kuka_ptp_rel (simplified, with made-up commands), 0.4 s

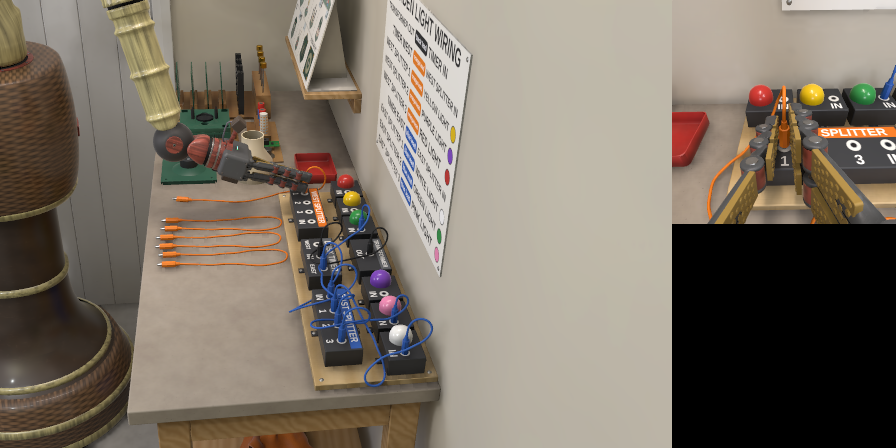R joints 51 38 55 67 134 56 13, 632 -473 81, 92 -19 -33, -19 -98 3, 11. Torso joints 293. Base. Camera 179 -1851 831, 31 80 -51, 94 -34 5

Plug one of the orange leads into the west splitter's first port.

PTP_REL {A1 0.03, A2 -0.11, A3 0.02, A4 0.18, A5 -0.14, A6 -0.30, A7 -0.03}
GRIP(7.0)
